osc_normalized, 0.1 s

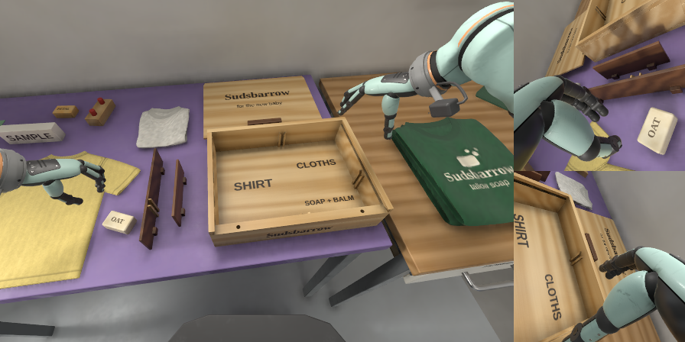R 500 -210 202, 0 0 -100, 71 70 0, 81, tips 13 -10 103, 18 89 104, 3 90 105. L 390 336 113, 0 0 -100, -75 67 1, 29, tips 13 -20 104, 18 -60 105, 4 -63 105. Base. Head 0 45. Camera 151 1 516, 59 0 -81, 0 -100 0

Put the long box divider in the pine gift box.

[0.000, 0.000, 0.000, 0.000, 0.000, 0.000, -1.00, 0.000, 0.000, 0.000, 0.000, 0.000, 0.000, 0.000, 0.000, 0.000, 0.031, -0.052, -0.005, 0.001, 0.004, -0.111, 0.10, 0.000, 0.000, 0.000, 0.000, 0.000, 0.000, 0.000, 0.000, 0.000, 0.000, 0.000, 0.000, 0.000, 0.000]
